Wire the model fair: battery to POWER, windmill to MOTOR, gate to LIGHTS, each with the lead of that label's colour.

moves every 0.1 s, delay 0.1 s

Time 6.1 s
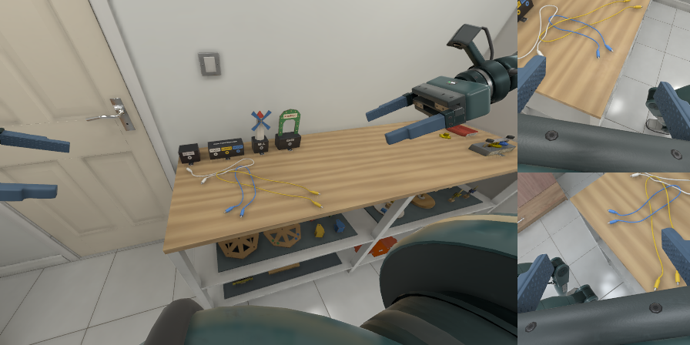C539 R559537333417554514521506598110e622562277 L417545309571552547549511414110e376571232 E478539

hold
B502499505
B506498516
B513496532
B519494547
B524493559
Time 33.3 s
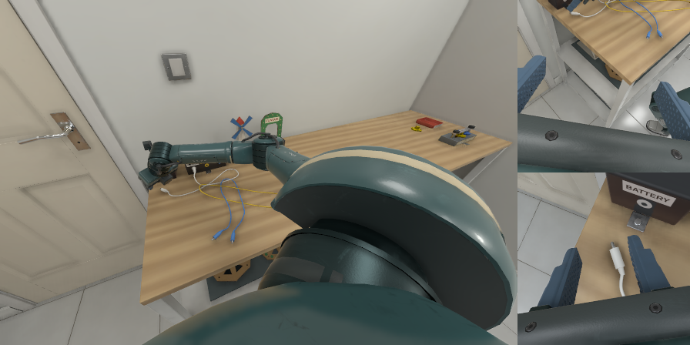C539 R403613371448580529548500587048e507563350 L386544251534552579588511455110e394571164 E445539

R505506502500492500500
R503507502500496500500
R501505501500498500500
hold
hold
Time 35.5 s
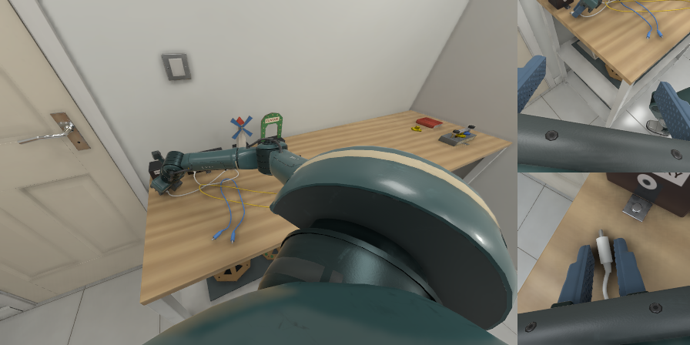C539 R405623371446580525542500591016e509567349 L386544251534552579588511455110e394571164 E445539

hold
hold
hold
R500495500
R500490501
R500485502499504500500
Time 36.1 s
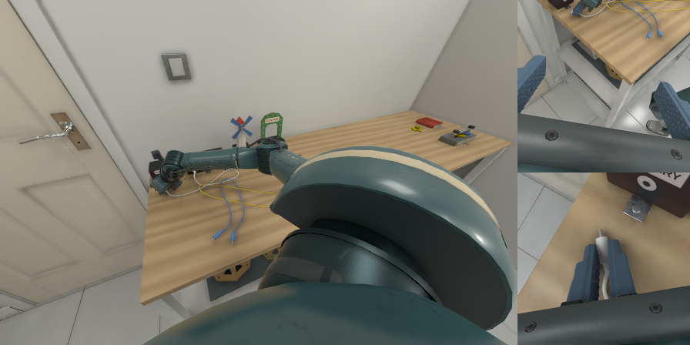C539 R405621372446580525542500591011e509567350 L386544251534552579588511455110e394571164 E445539

R500484502499509500500
R500484502500514500500
R500485502500517500500
R500489503500518500500
R500493504500518500500
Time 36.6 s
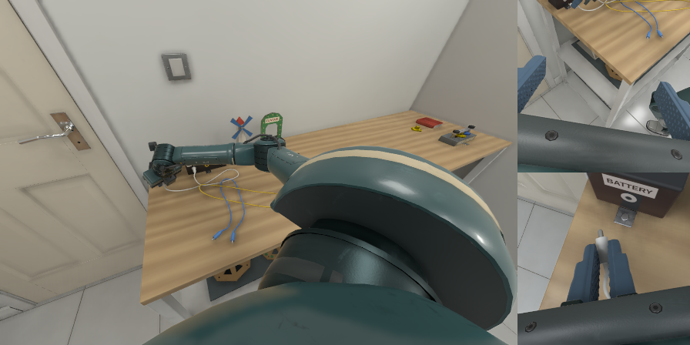C539 R405614373454580537563500577011e506565349 L386544251534552579588511455110e394571164 E445539

R500496504500518500500
R500498504500518500500
R499500505500518500500
R499502505500518500500
R499505507500516500500
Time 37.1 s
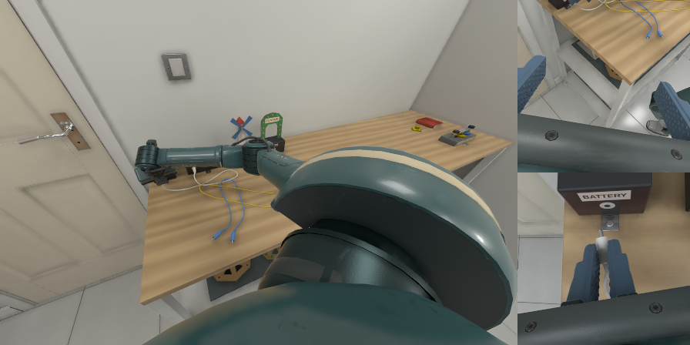C539 R405613375469580551586500552011e497565346 L386544251534552579588511455110e394571164 E445539

R498508507500513500500
R497510507500508500500
R497510507501504500500
R499506504
R500502501500500500500
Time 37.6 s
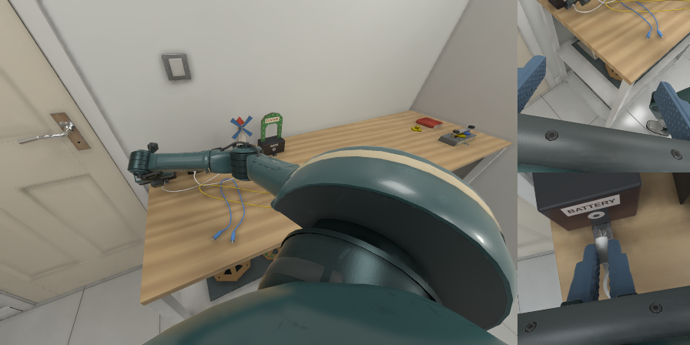C539 R404617379476580555592500539011e492567342 L386544251534552579588511455110e394571164 E445539

hold
hold
R499500501
R498500503
R496500504
R497500504
